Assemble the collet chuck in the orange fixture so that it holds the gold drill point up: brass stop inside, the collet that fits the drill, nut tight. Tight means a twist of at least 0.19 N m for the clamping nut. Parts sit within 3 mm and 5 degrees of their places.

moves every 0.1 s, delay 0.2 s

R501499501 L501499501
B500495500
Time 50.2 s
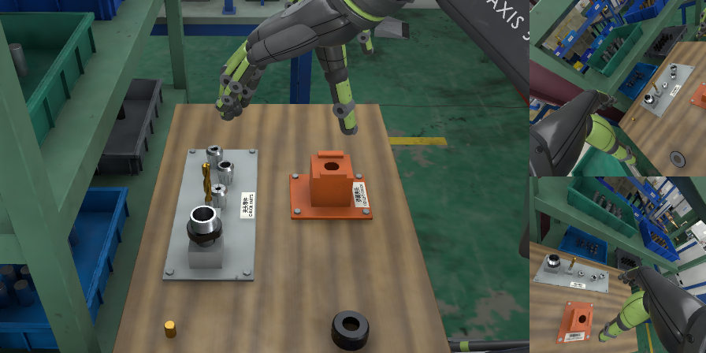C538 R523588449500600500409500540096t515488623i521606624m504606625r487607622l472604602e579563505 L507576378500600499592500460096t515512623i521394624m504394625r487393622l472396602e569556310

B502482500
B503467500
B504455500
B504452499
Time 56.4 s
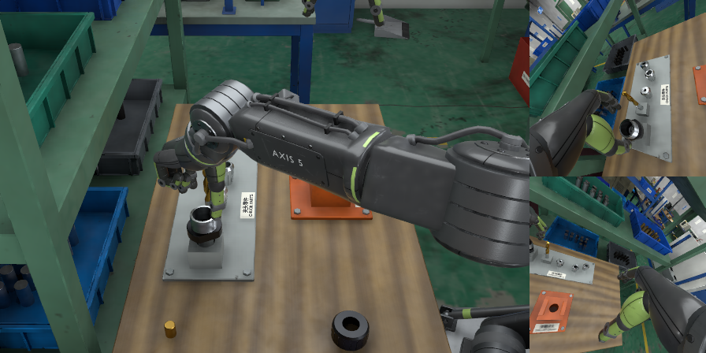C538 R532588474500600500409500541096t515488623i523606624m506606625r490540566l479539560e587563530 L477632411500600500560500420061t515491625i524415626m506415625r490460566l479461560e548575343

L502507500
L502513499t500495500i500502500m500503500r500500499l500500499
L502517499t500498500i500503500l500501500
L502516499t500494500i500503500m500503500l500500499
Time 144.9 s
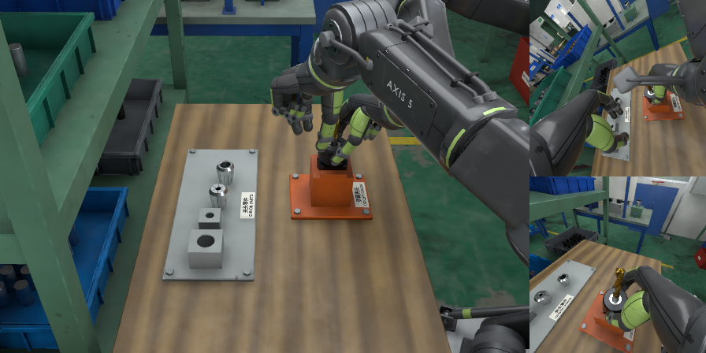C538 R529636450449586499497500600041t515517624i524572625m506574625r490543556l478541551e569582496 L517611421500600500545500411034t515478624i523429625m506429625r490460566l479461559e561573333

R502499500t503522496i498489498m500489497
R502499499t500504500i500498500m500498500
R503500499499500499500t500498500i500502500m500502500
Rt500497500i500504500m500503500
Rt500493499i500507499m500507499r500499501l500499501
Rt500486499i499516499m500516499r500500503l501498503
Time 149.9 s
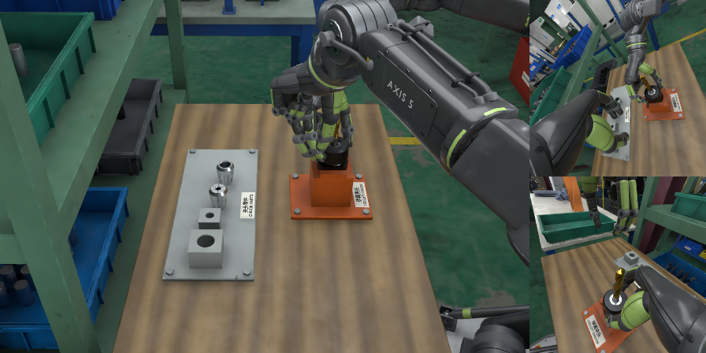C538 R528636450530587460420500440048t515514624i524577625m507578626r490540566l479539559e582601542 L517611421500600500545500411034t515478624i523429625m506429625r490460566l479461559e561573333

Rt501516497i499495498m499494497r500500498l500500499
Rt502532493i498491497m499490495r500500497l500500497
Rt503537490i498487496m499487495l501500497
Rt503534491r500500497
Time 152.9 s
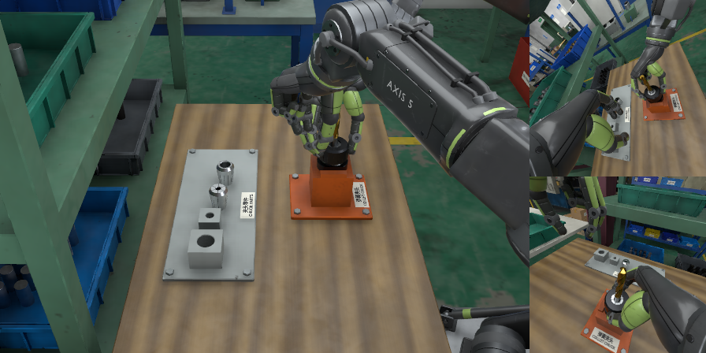C538 R529636449503587450400499493040t514518624i525572625m507575626r490543556l478542551e586584543 L517611421500600500545500411034t515478624i523429625m506429625r490460566l479461559e561573333

R502499501500504500500
R502499502500507499500t510534490m498480493
R502499502500508499500
R502499502500508500500
R503499502500509500500
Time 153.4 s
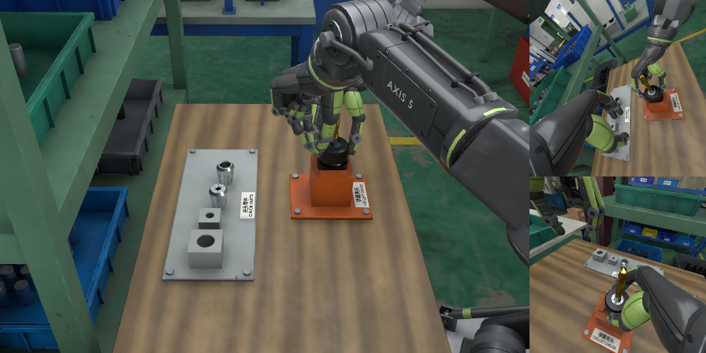C538 R529636449501587450400499497040t514518624i525572625m507575626r490543556l478542551e586584543 L517611421500600500545500411034t515478624i523429625m506429625r490460566l479461559e561573333

R502499503500509499500t512534490
R502500504501507499500
R502499505501505499500t501529491m499479493
R502499505500504499500
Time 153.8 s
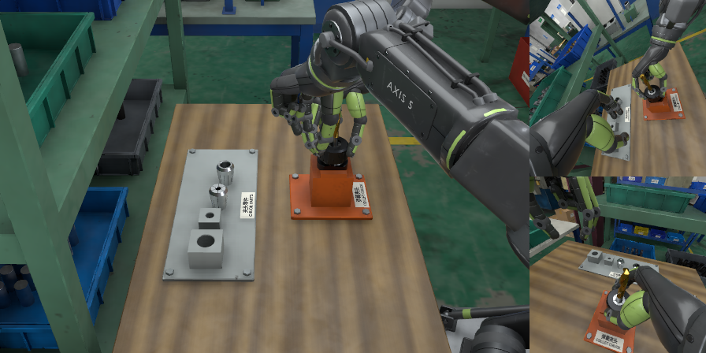C538 R529636449496586450400499507036t522522624i524570625m507575626r490543556l478542551e585584542 L517611420500600500545500411034t515478624i523429625m506429625r490460566l479461559e561573333

R503499505500504500500t498528491i497485496m498478492
R503499505500504500500
R502499505501504499500
R502500506501506499500
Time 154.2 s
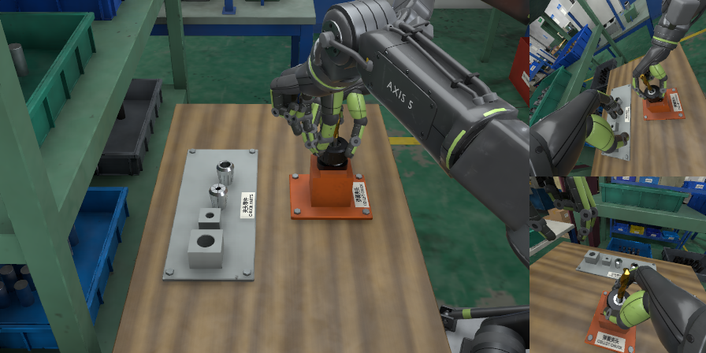C538 R529636448493586450401499511036t522522624i524570625m507576626r490543556l478542551e584584541 L517611420500600500545500411034t515478624i523429625m506429625r490460566l479461559e561572333

R503500506501508499500t499528491
R503500507500509499500
R503500507501509499500
R503500507501510499500t499528491
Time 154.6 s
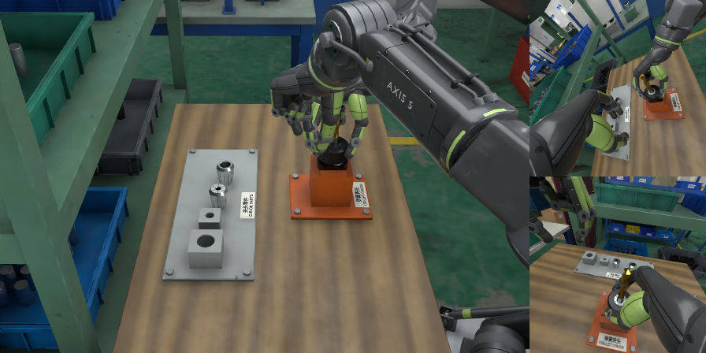C538 R529636448490586450401499517036t519522624i524570625m506576626r490543556l478542551e584584540 L517611420500600500545500411034t515478624i523429625m506429625r490460566l479461559e561572333

R503500508501510499500t500529490i498486496m499480493
hold
R504500509
hold
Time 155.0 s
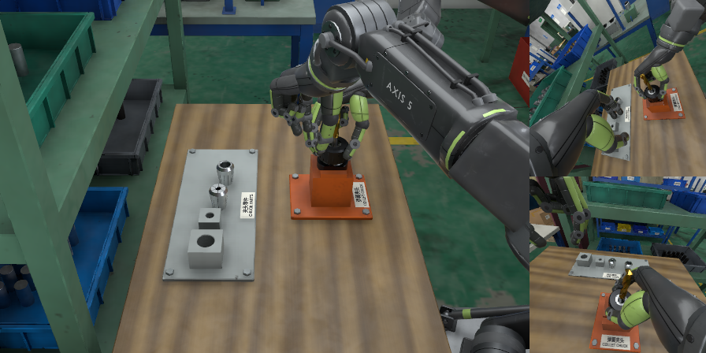C538 R528636448485586451404499527034t519524624i524569625m507576626r490543556l478542551e582583538 L517611420500600500545500411034t515478624i523429625m506429625r490460566l479461559e561572333

hold
R502499502500500500500
hold
hold
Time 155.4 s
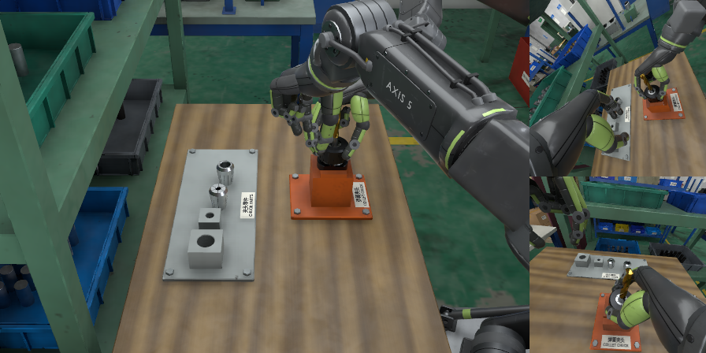C538 R529636447484586452404498528033t520525623i524569625m507577626r490543556l478542551e582583537 L517611420500600500545500411034t515478624i523429625m506429625r490460566l479461559e561572333

hold
hold
R502499501500500500500
hold
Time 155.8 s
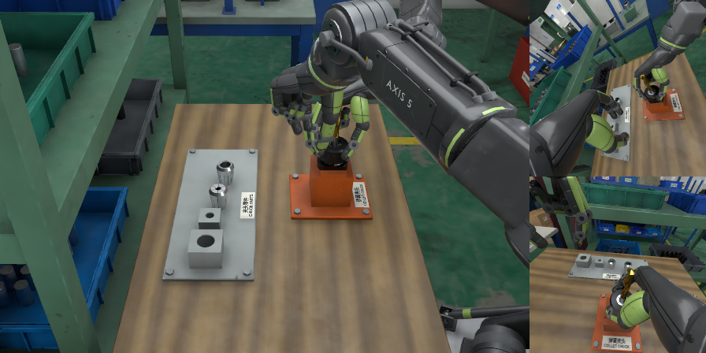C538 R528636447484586451404498528030t520526623i523567624m506576626r490543556l478542551e582584537 L517611421500600500545500411034t515478624i523429625m506429625r490460566l479461559e561572333

R502499502
Rt498526491i499487497m500476493
R502499501500500500500
R502499501
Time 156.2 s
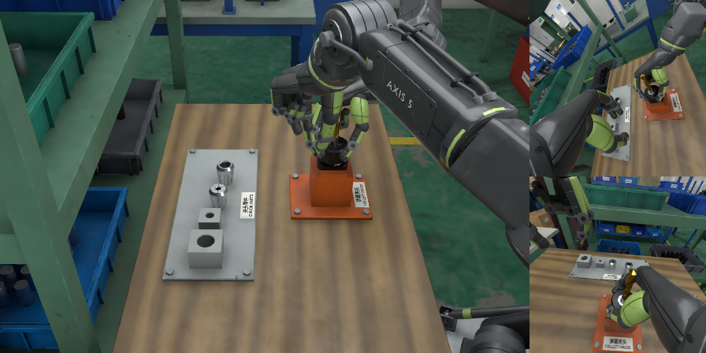C538 R528636446484586451404497527026t520528623i523565624m506575625r490543556l478542551e581584536 L517611421500600500545500411034t515478624i523429625m506429625r490460566l479461559e561573333

hold
Rt497526490i498491497m498475491
Rt498522492i499493498m498480494
R504500509501502498500t499509497i500498499m499491497
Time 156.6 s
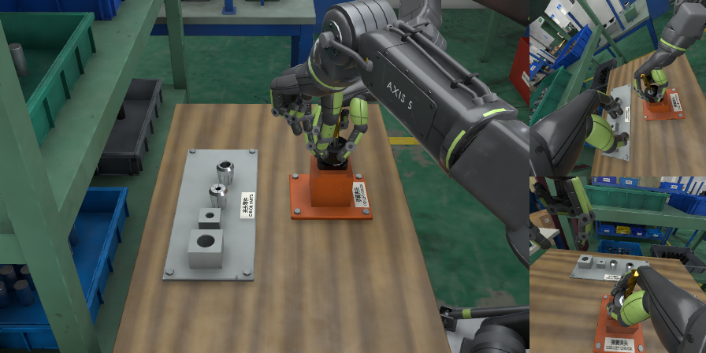C538 R528636445483585451404497527019t521532622i523559623m508572626r490543556l478542551e581584536 L517611420500600500545500411034t515478624i523429625m506429625r490460566l479461559e561573333

R505501518502504496500t499492501i501505501m499504500
R505501518t498487502i501508501m499506499
R504501516t496487502i500507501m499504499
Rt490479503i501516501m499511499r500499504l500498503
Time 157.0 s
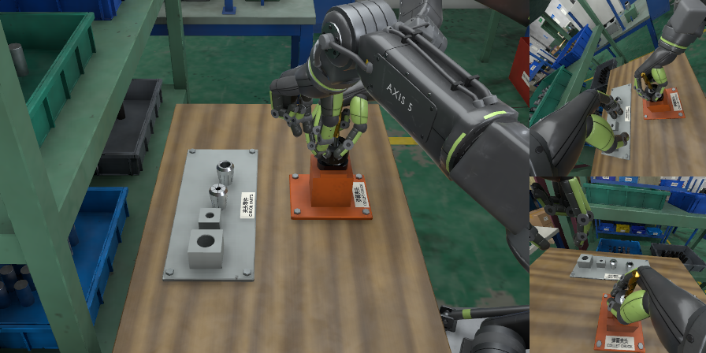C538 R528635446484586451404498528017t526536621i524561624m509575627r490543556l478542551e581584536 L517611420500600500545500411034t515478624i523429625m506429625r490460566l479461559e561572333

Rt488473501i501524500m498518498r500499503l500499503
Rt488474499i499524498r500498507l501498506
R501499499t495487499i497514499m499504499r500499504l501500503
Rt500501500i497501500m500496500l500500503
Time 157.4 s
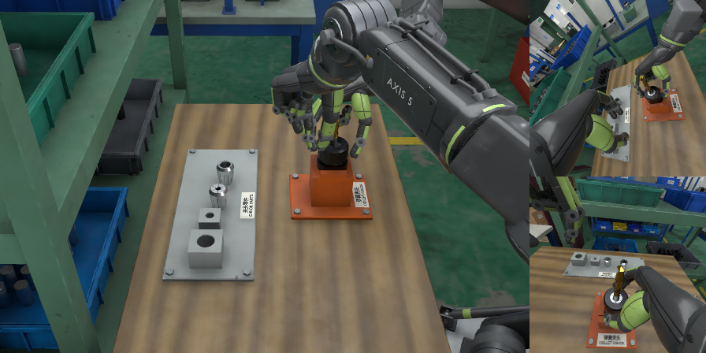C538 R529636450484586452405499530066t516508624i526586626m507591625r490542559l478541553e583583538 L517611421500600500545500411034t515478624i523429625m506429625r490460566l479461559e561572333

Ri499495501r500500502l500500502
Rt502504501r500500502
Rr500500502
R501499501500494500500r500500502l500500501
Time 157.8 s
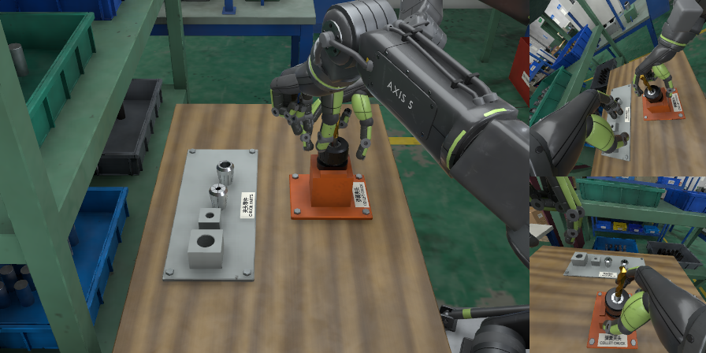C538 R529636449485587452405499530072t514503624i524591625m507590625r490541563l478540558e582583538 L517611420500600500545500411034t515478624i523429625m506429625r490460566l479461559e561573333

R500499501500487500500
R499499502500483500500
R499499501500482500500l501499501
R500499501500483500500
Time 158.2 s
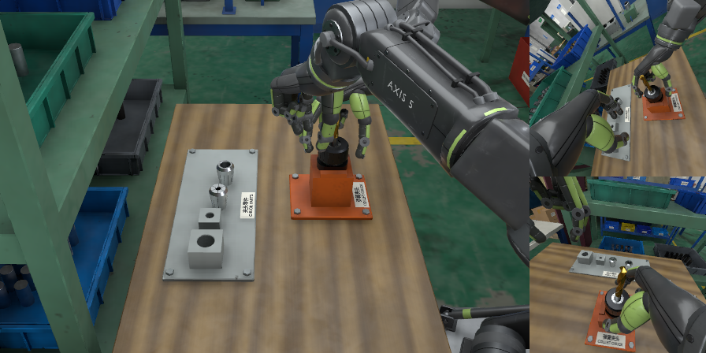C538 R529636450491587451402500517071t515504624i524590625m507590625r490541565l478540559e583584540 L517611421500600500545500411034t515478624i523429625m506429625r490460566l479461559e561573333

R500499500500483500500
R500499500499483501500e503499503
R499499501499483501500
R499498501500483501500
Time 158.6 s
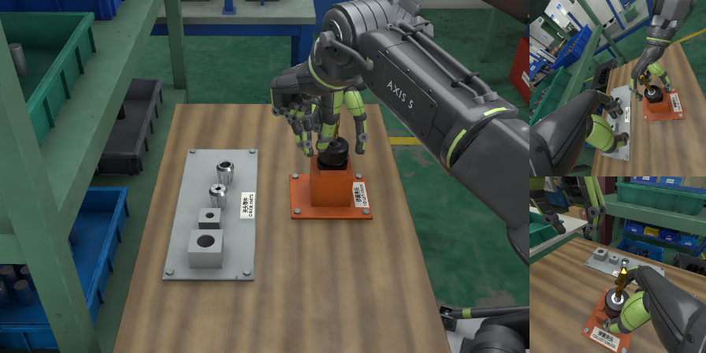C538 R529636449505587451400500491071t515504624i524590625m507590625r490540566l479539560e586585543 L517611421500600500545500411034t515478624i523429625m506429625r490460566l479461559e561573333

R499499500500482500500
R499499500500482500500
R500499500500483501500
R500499500500483501500
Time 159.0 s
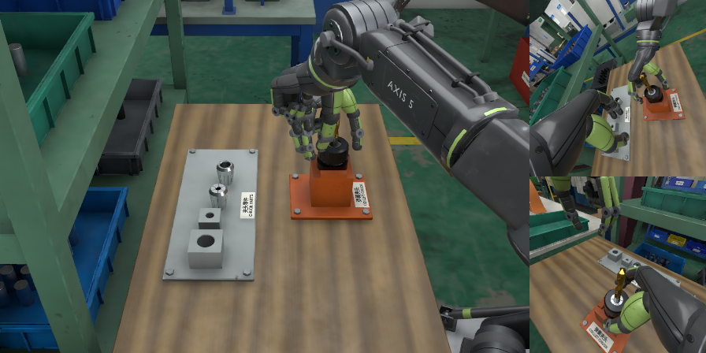C538 R528636449518587453406500465071t515504624i524590625m507590625r490540566l479539560e586587544 L517611421500600500545500411034t515478624i523429625m506429625r490460566l479461559e561573333

R500499500500483500500
R501499500500488500500
hold
R501499500500499501500
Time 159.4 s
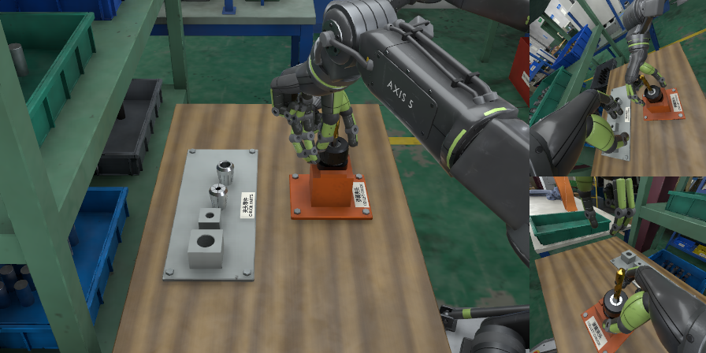C538 R528636449529586459418500443071t515504624i524590625m507590625r490540566l479539560e583596543 L517611421500600500545500411034t515478624i523429625m506429625r490460566l479461559e561573333

Rt500503500i500496500m500496500
R501499501t500512500i500487500m500488500
Rm500488500
Rt500511500i500488500m500488500
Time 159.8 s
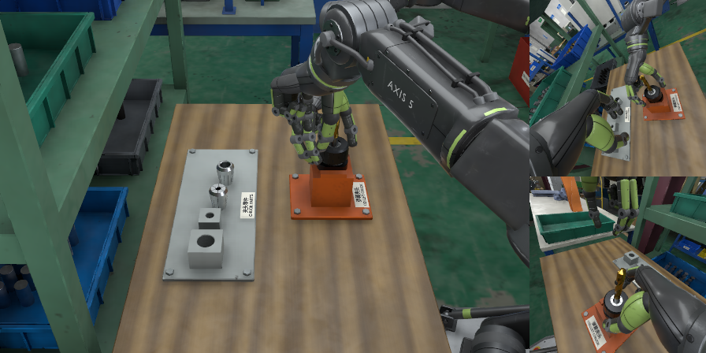C538 R528636449529587459419499441067t515505624i524587625m507587625r490540566l479539560e582598542 L517611421500600500545500411034t515478624i523429625m506429625r490460566l479461559e561573333

Rt500505500i500488500m500488500
Rt500497500i500488500m500488500
Rt500508499i499498499m499497499l500500499
Rt501523496i498494498m499493497r500500497l500500498
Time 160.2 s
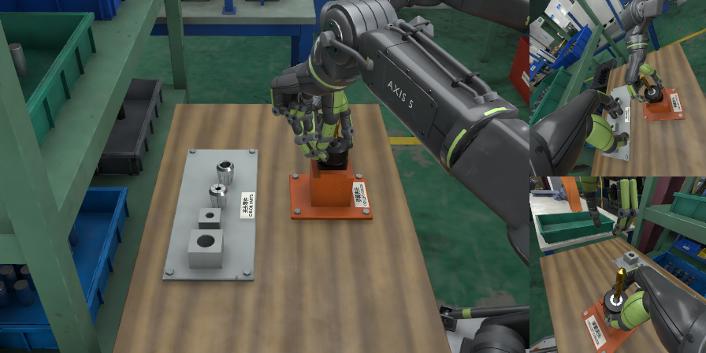C538 R528636449529587459419499441044t515514625i524572626m507574626r490540566l479539560e582598542 L517611421500600500545500411034t515478624i523429625m506429625r490460566l479461559e561573333

Rt503537490i498490496m499489494l501500497
Ri499487497m500487495r500500497
Rt503535490i499483496m499482494r500500497l501501497
Rm499481494
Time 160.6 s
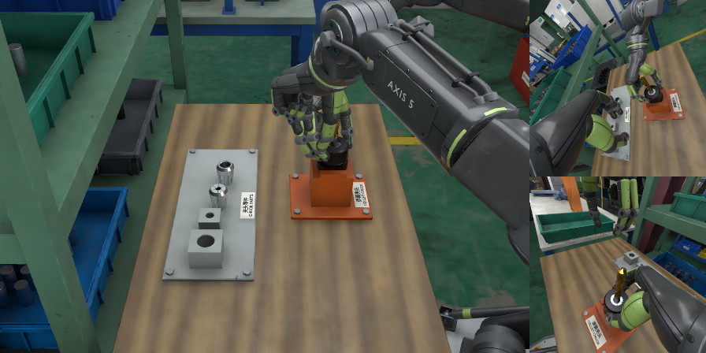C538 R529636449529587459419499441041t515517624i523572625m506574625r490540563l479539557e582598542 L517611421500600500545500411034t515478624i523429625m506429625r490460566l479461559e561573333

Rr500500497l500500498
Rt503535490r500500497l500500498
hold
Rm500482494r500501497l500501498
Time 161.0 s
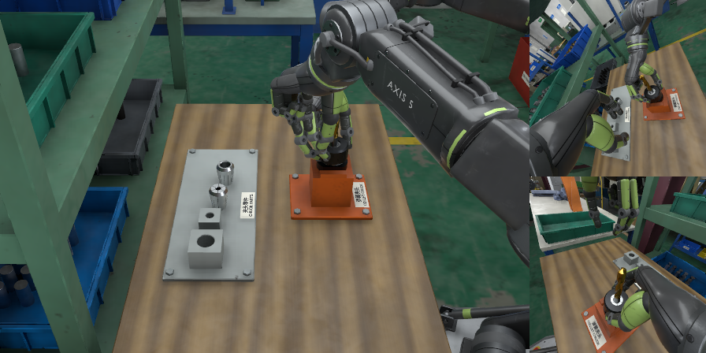C538 R528636449529587459419499441041t515516624i525571625m506573625r490540560l479540554e582598542 L517611421500600500545500411034t515478624i523429625m506429625r490460566l479461559e561573333

R501499501500506500500
R502499502500514500500
R503499502500518500500r499501499l500501499
R503499502500519500500e507471501
